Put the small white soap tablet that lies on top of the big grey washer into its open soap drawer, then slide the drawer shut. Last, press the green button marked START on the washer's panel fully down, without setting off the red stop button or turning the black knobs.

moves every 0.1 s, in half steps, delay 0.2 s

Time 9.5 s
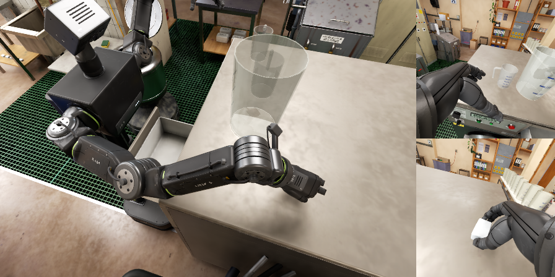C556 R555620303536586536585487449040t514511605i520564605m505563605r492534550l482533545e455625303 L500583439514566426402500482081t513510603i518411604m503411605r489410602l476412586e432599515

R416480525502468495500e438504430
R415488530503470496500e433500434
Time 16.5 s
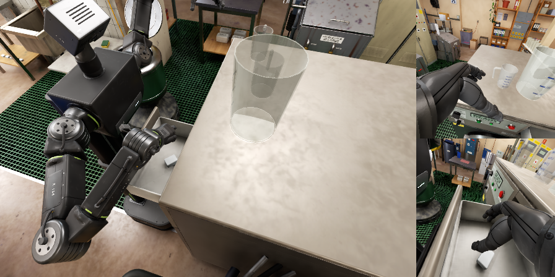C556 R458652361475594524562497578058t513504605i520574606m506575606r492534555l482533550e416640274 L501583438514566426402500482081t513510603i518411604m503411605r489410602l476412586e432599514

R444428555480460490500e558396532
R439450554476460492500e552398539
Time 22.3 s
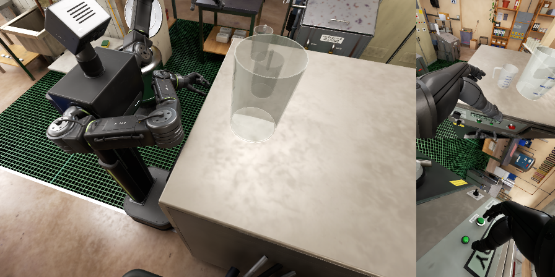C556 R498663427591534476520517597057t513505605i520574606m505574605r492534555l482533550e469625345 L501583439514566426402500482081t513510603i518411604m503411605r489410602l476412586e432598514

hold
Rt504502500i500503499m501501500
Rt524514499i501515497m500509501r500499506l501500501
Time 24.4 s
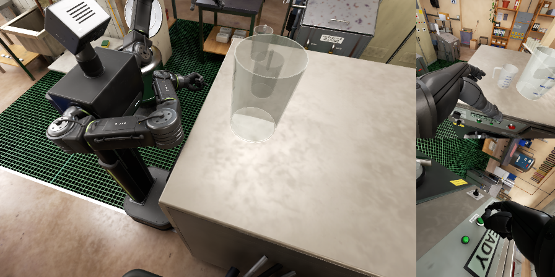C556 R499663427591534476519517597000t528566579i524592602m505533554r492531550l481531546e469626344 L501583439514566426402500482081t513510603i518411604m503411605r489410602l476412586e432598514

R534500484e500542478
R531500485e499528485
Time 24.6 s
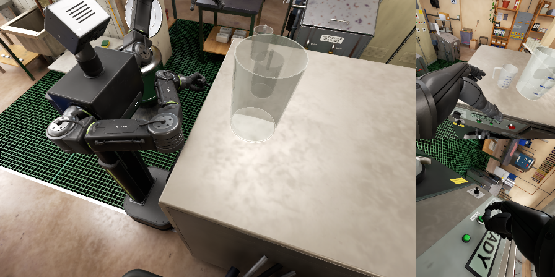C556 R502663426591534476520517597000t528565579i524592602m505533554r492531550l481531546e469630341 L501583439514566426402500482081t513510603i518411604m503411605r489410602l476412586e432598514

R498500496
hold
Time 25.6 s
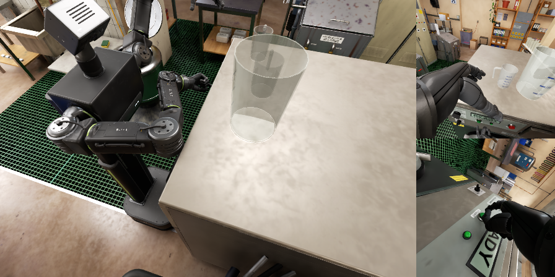C556 R503663425591534476520517597000t528565579i524592602m505533554r492531550l481531546e469631341 L501583439514566426402500482081t513510603i518411604m503411605r489410602l476412586e432598514

hold
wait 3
R495498504498502496500
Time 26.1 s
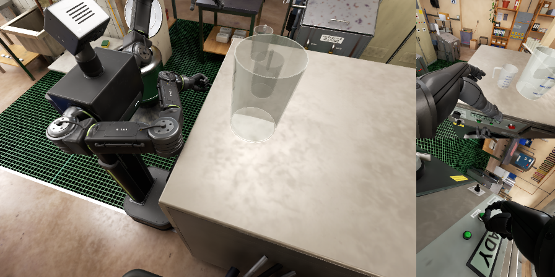C556 R503663425591534476520517597000t528565579i524592602m505533554r492531550l481531546e469631341 L501583439514566426402500482081t513510603i518411604m503411605r489410602l476412586e432599514

R491498509498504492500
R487498511497506488500e499474536
R486500507495508485500e494436547
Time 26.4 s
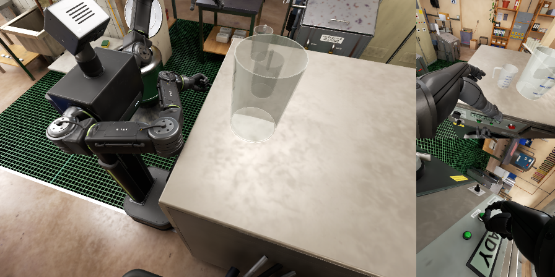C556 R503663426591533475520517596000t528565579i524592602m505533554r492531550l481531546e469631342 L501583438514566426402500482081t513510603i518411604m503411605r489410602l476412586e432599514

R488502499494510483500e486402553
R493502490497510484500e479400554
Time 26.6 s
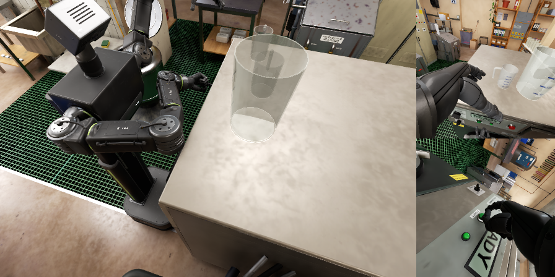C556 R503663427592530473523517596000t528565579i524592602m505533554r492531550l481531546e469627346 L501583439514566426402500482081t513510603i518411604m503411605r489410602l476412586e432599514

R498502487497508488500e481428540
R500500491e489462523
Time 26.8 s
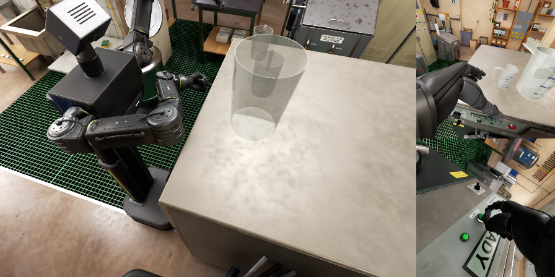C556 R502663427592525470526518595000t528565579i524592602m505533554r492531550l481531546e468618350 L501583439514566426402500482081t513510603i518411604m503411605r489410602l476412586e432599514

hold
hold
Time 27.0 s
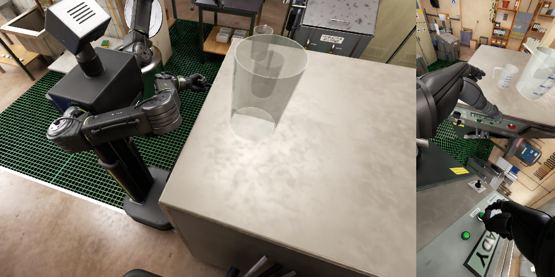C556 R502663426592521468529517594000t528565579i524592602m505533554r492531550l481531546e466614353 L500583439514566426402500482081t513510603i518411604m503411605r489410602l476412586e432599514

hold
hold
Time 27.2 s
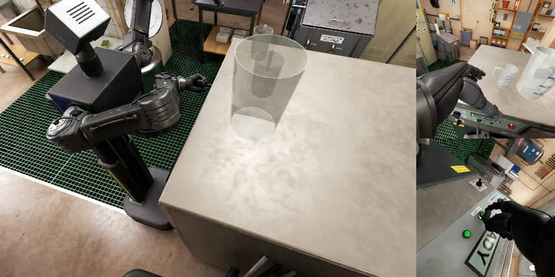C556 R502663425592521467529518594000t528565579i524592602m505533554r492531550l481531546e466613353 L501583439514566426402500482081t513510603i518411604m503411605r489410602l476412586e432598514

hold
hold
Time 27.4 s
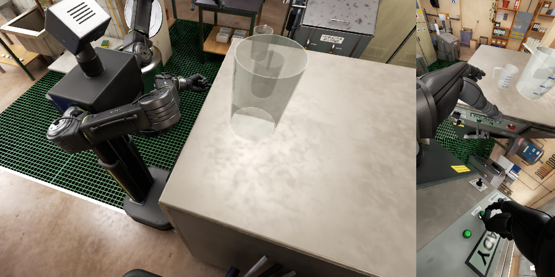C556 R502664425592521467529518594000t528565579i524592602m505533554r492531550l481531546e466613353 L501583438514566426402500482081t513510603i518411604m503411605r489410602l476412586e432599514

R495498498
hold
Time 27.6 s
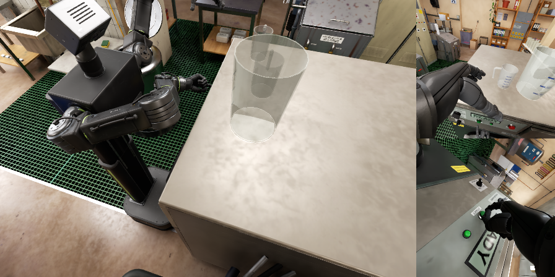C556 R502663426592521467529518594000t528565579i524592602m505533554r492531550l481531546e466613353 L501583439514566426402500482081t513510603i518411604m503411605r489410602l476412586e432599514

hold
hold
hold
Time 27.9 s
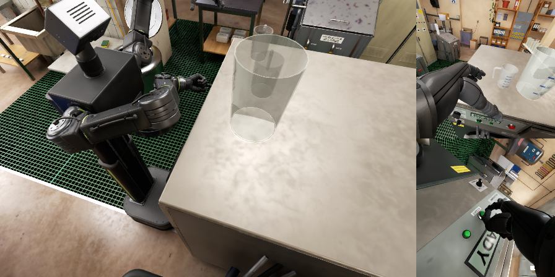C556 R502663425592521467529518594000t528565579i524592602m505533554r492531550l481531546e466613353 L501583439514566426402500482081t513510603i518411604m503411605r489410602l476412586e432599514

R505498496501502497500e497492504
R512498492501502493500
R515498490500502491500
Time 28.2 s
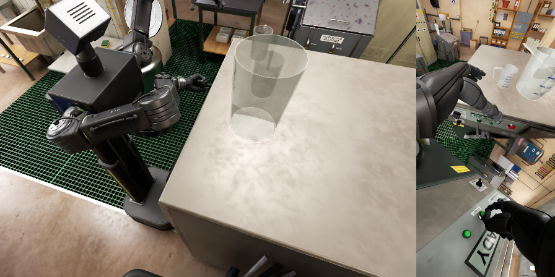C556 R502663425592521467530518594000t528565579i524592602m505533554r492531550l481531546e466613353 L501583439514566426402500482081t513510603i518411604m503411605r489410602l476412586e432599514

R515498490498502492500
R512498492497504495500
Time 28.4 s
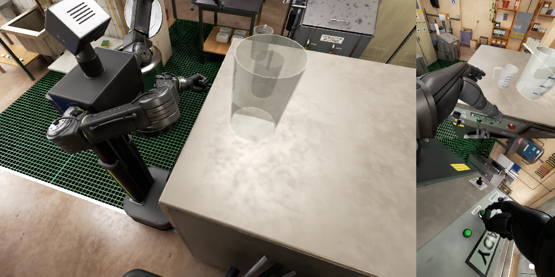C556 R504663425592519467531517594000t528565579i524592602m505533554r492531550l481531546e466612353 L501583439514566426402500482081t513510603i518411604m503411605r489410602l476412586e432599514

R511498495e498498510
R507498497500502496500e500500504
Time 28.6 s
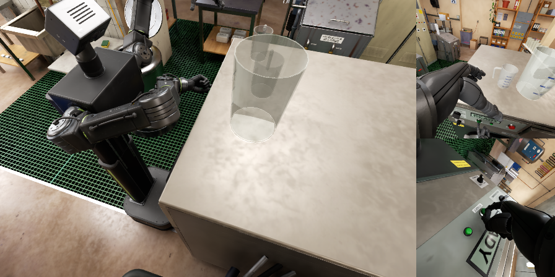C556 R505663424592517466532517593000t528565579i524593602m505533554r492531550l481531546e466613353 L501583439514566426402500482081t513510603i518411604m503411605r489410602l476412586e432599514

R506500495e502504499
R505500496e503506496
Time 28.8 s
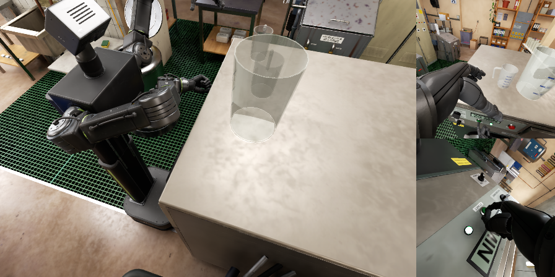C556 R506663424592516465532517593000t528565579i525593602m505533554r492531550l481531546e466612354 L501583439514566426402500482081t513510603i518411604m503411605r489410602l476412586e432599514

hold
hold
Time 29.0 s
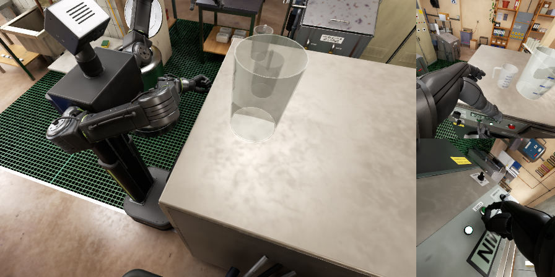C556 R506663424593515465532516593000t528565579i525593602m505533554r492531550l481531546e466613353 L500583439514566426402500482081t513510603i518411604m503411605r489410602l476412586e432598514

Ri499499501
hold
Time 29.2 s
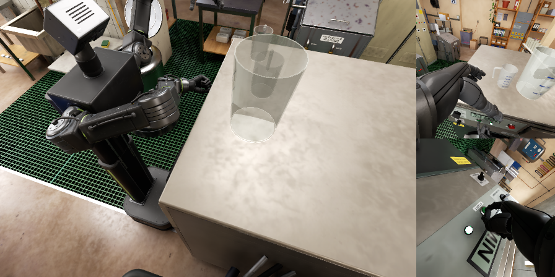C556 R506663424593515466532516593000t528565579i525593601m505533554r492531550l481531546e466613353 L500583439514566426402500482081t513510603i518411604m503411605r489410602l476412586e432598514

hold
Ri498499500
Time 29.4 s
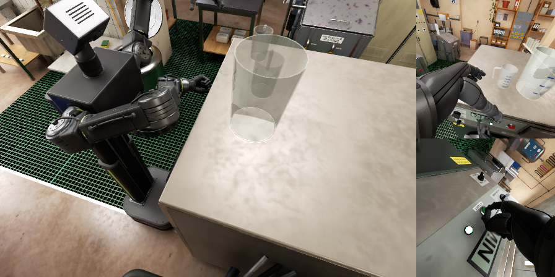C556 R506663424593515466532516593000t528565579i525593602m505533554r492531550l481531546e466613353 L500583439514566426402500482081t513510603i518411604m503411605r489410602l476412586e432599514

hold
hold
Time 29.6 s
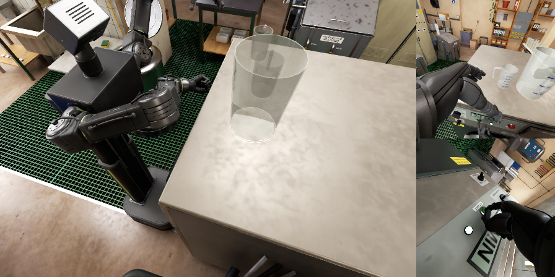C556 R506663424593515466532516593000t528565579i525593602m505533554r492531550l481531546e466613353 L500583439514566426402500482081t513510603i518411604m503411605r489410602l476412586e432599514

hold
hold
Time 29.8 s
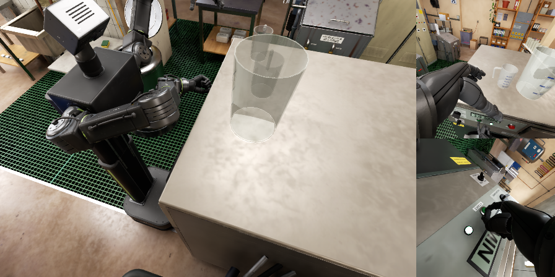C556 R506663424593515466532516593000t528565579i525593602m505533554r492531550l481531546e466613353 L500583439514566426402500482081t513510603i518411604m503411605r489410602l476412586e432599514

hold
Ri498498501
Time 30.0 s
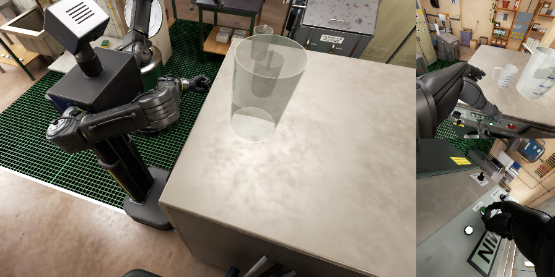C556 R506663424593515466532516593000t528565579i525593601m505533554r492531550l481531546e466613353 L500583439514566426402500482081t513510603i518411604m503411605r489410602l476412586e432599514

hold
hold
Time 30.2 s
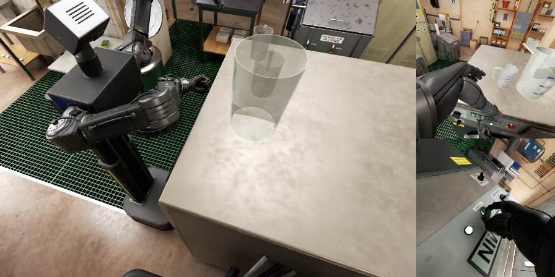C556 R506663424593515466532516593000t528565579i525593601m505533554r492531550l481531546e466613353 L500583439514566426402500482081t513510603i518411604m503411605r489410602l476412586e432599514

hold
Ri498498501
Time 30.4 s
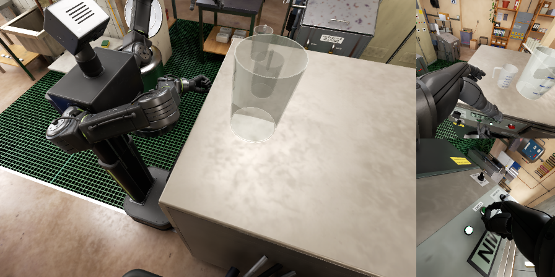C556 R506663424593515466532516593000t528565579i525593602m505533554r492531550l481531546e466613353 L500583439514566426402500482081t513510603i518411604m503411605r489410602l476412586e432599514

hold
hold
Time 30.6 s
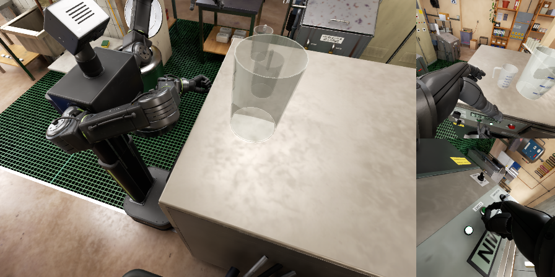C556 R506663424593515466532516593000t528565579i525593602m505533554r492531550l481531546e466613353 L500583439514566426402500482081t513510603i518411604m503411605r489410602l476412586e432599514

hold
hold
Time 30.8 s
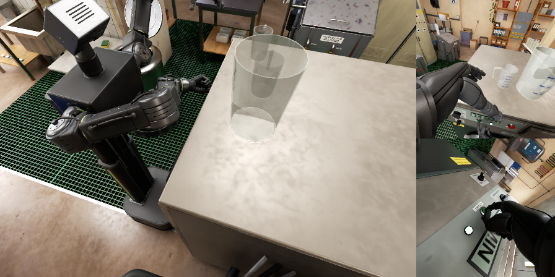C556 R506663424593515466532516593000t528565579i524593602m505533554r492531550l481531546e466613353 L500583439514566426402500482081t513510603i518411604m503411605r489410602l476412586e432599514

hold
hold
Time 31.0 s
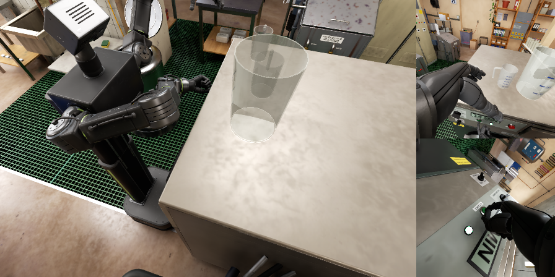C556 R506663424593515466532516593000t528565579i524593602m505533554r492531550l481531546e466613353 L500583439514566426402500482081t513510603i518411604m503411605r489410602l476412586e432599514

hold
Ri497498501
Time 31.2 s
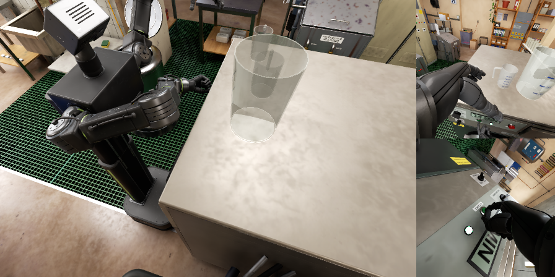C556 R506663424593515466532516593000t528565579i524593602m505533554r492531550l481531546e466613353 L500583439514566426402500482081t513510603i518411604m503411605r489410602l476412586e432599514

hold
Ri497497501
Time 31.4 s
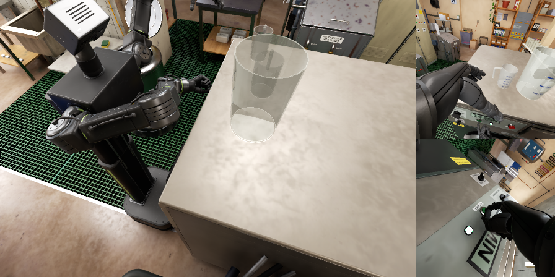C556 R506663424593515466532516593000t528565579i524593602m505533554r492531550l481531546e466613353 L500583439514566426402500482081t513510603i518411604m503411605r489410602l476412586e432599514

hold
hold
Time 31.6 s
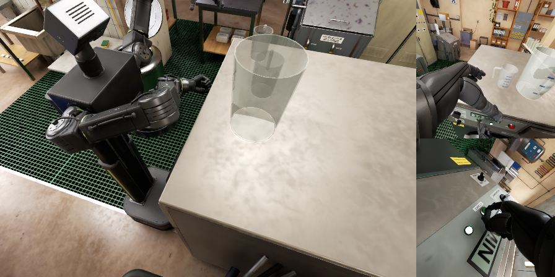C556 R506663424593515466531517593000t528565579i524593602m505533554r492531550l481531546e466613353 L500583439514566426402500482081t513510603i518411604m503411605r489410602l476412586e432599514

R486492502499502507500
R467484509500502518500
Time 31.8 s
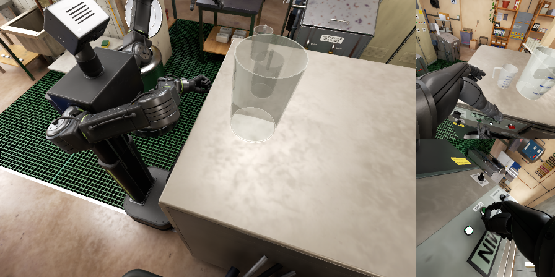C556 R506663424593515466531517593000t528565579i524592602m505533554r492531550l481531546e466613353 L500583439514566426402500482081t513510603i518411604m503411605r489410602l476412586e432599514

R449470518500500529500
R437458526501500535500i501500500
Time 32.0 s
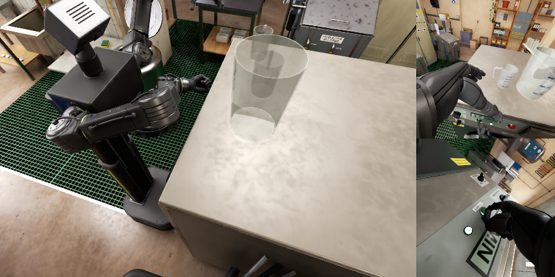C556 R504662425592519466531518593000t528565579i522591602m505533554r492531550l481531546e466612353 L501583439514566426402500482081t513510603i518411604m503411605r489410602l476412586e432598514

R432448530501498539500i502502499
R435442531502498541500i502502499e481454507 L493498499
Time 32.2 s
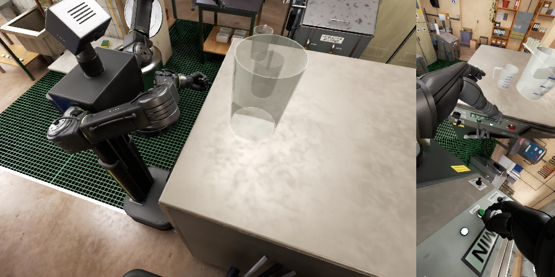C556 R500660427590528466529521593000t528565579i522590603m505533554r492531550l481531546e465610353 L501583438514566426402500482081t513510603i518411604m503411605r489410602l476412586e432598514

R441440530501496539500e469432510
R448442530503496539500e459418515
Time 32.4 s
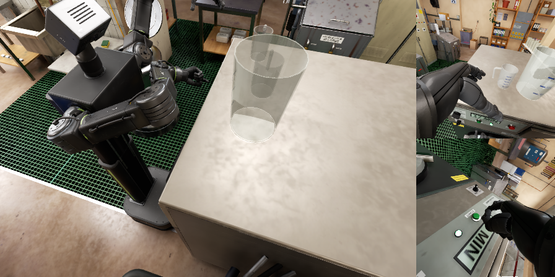C556 R494656429586538466526524594000t528565579i523591602m505533554r492531550l481531546e464608353 L501583439514566426402500482081t513510603i518411604m503411605r489410602l476412586e432599514

R456450523501498535500e460428513
R465458519502498528500e465442510
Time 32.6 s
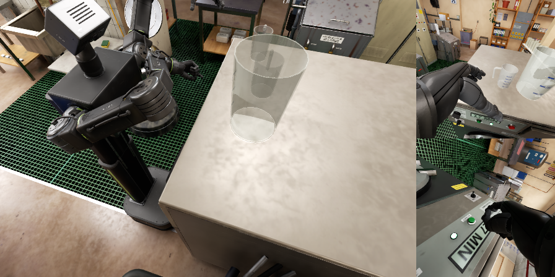C556 R490651432582548467522527594000t528565579i524592602m505533554r492531550l481531546e461601354 L501583439514566426402500482081t513510603i518411604m503411605r489410602l476412586e432599514

R477472511501500517500e478466506
Re490484503
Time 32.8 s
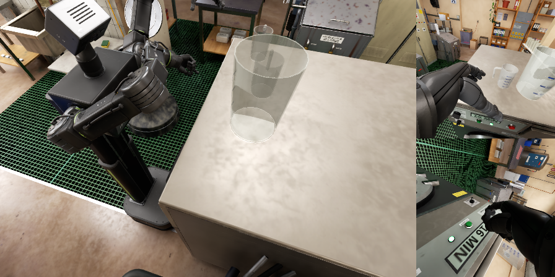C556 R486648434577555468519528594000t528565579i524592602m505533554r492531550l481531546e458595355 L501583439514566426402500482081t513510603i518411604m503411605r489410602l476412586e432599514

hold
R496498497501500502500
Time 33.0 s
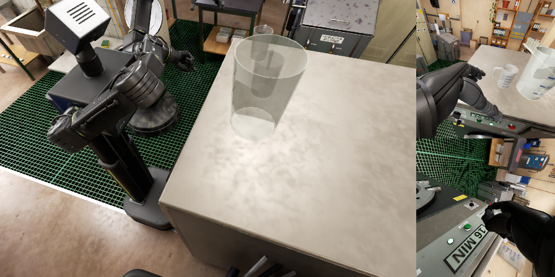C556 R485646435575558468518528594000t528565579i524592602m505533554r492531550l481531546e456593355 L501583439514566426402500482081t513510603i518411604m503411605r489410602l476412586e432598514

hold
hold
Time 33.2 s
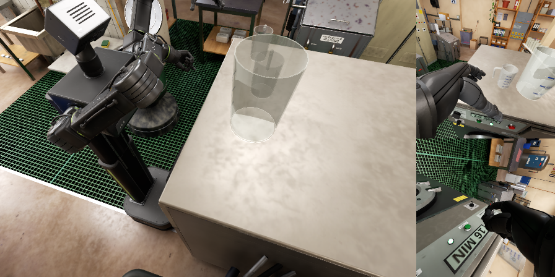C556 R485646435575558468518528594000t528565579i524592602m505533554r492531550l481531546e456593355 L501583439514566426402500482081t513510603i518411604m503411605r489410602l476412586e432598514

hold
hold
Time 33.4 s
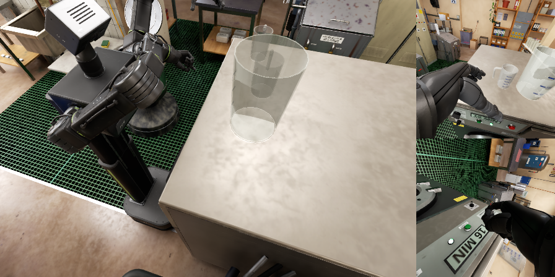C556 R485646435574559468518528594000t528565579i524592602m505533554r492531550l481531546e456593355 L501583439514566426402500482081t513510603i518411604m503411605r489410602l476412586e432599514

R497500499
R499500498
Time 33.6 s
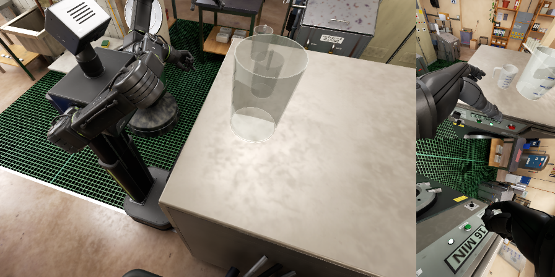C556 R485646435574559468518528594000t528565579i524592602m505533554r492531550l481531546e456593355 L501583439514566426402500482081t513510603i518411604m503411605r489410602l476412586e432599514

hold
hold
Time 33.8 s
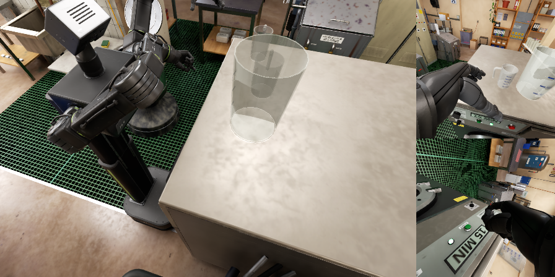C556 R485646435574559468518528594000t528565579i524592602m505533554r492531550l481531546e457593355 L501583439514566426402500482081t513510603i518411604m503411605r489410602l476412586e432599514

hold
hold
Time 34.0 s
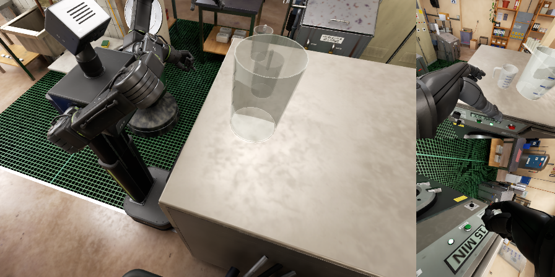C556 R485646435574559468518528594000t528565579i524592602m505533554r492531550l481531546e457593355 L501583439514566426402500482081t513510603i518411604m503411605r489410602l476412586e432599514

Rt500500501
Rt499491511i499500501m500499507r500499502
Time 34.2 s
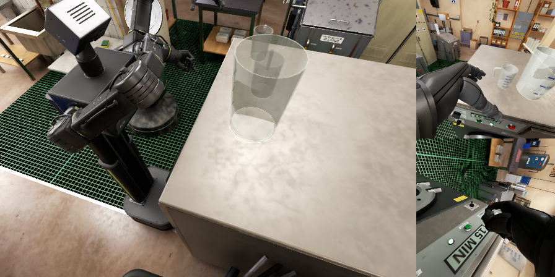C556 R485646435574559468518528594000t528565579i524592602m505533554r492531550l481531546e457593355 L501583439514566426402500482081t513510603i518411604m503411605r489410602l476412586e432599514

Rt496472522i497498502m500505529r500498517l501497509
Rt491440525i495497502m499526546r498517545l500502530
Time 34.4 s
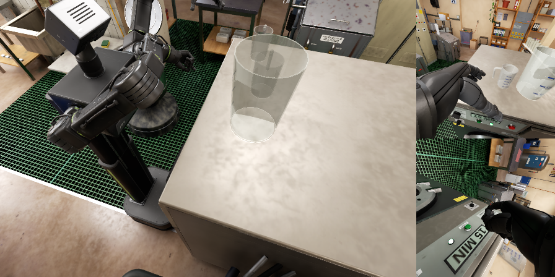C556 R485646435574559468518528594000t528564582i524592602m505533555r492531550l481531546e457593355 L501583439514566426402500482081t513510603i518411604m503411605r489410602l476412586e432599514

Rt489441516i495496502m498555543r498544551l497528544
Rt488451503i497498501m499551524r498555535l493555532
